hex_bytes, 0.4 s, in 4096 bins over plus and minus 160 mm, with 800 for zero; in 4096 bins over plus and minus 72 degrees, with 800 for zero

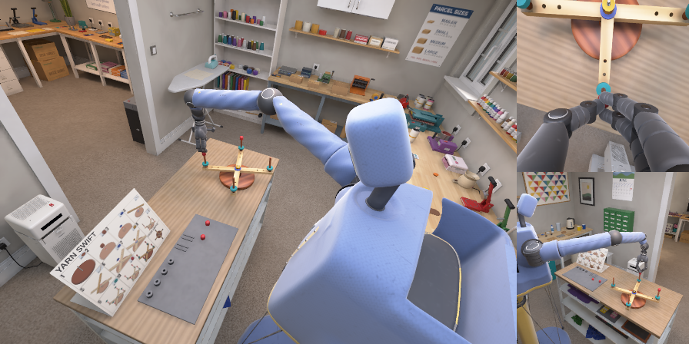R -229 887 1201, 9 100 -1, -6 0 -100, 0, tips 0 -8 176, 15 4 177, -15 4 176. Base. Camera 1093, 8 65 76, 99 -13 0

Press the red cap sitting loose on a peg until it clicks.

84D7DF7488047D67FFFFF800800800800800800800800800800800800
